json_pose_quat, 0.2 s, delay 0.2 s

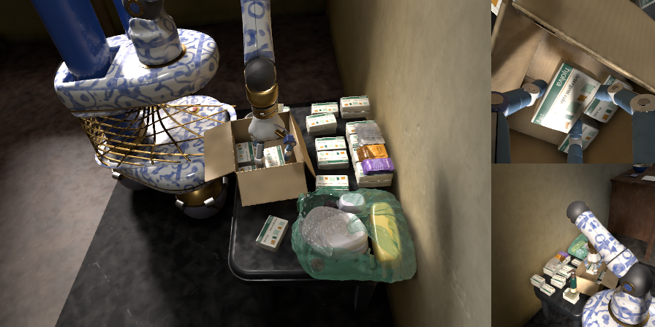R 374 -325 74, 0 -9 -100, -99 -11 1, 61, tips 0 -44 146, 29 21 145, -29 21 145. Base. Camera 414 -1022 777, -11 70 -71, 99 2 -13
{"arm": {"position": [0.374, -0.325, 0.074], "rotation": [0.033, 0.743, -0.668, 0.029], "gripper": 0.061, "thumb": [0.000, -0.044, 0.146], "index": [0.029, 0.021, 0.145], "middle": [-0.029, 0.021, 0.145]}, "base": [0.000, 0.000, 0.000]}

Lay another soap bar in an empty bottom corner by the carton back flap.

{"arm": {"position": [0.376, -0.327, 0.032], "rotation": [0.033, 0.743, -0.668, 0.032], "gripper": 0.047, "thumb": [0.000, -0.030, 0.144], "index": [0.022, 0.012, 0.142], "middle": [-0.021, 0.012, 0.143]}}
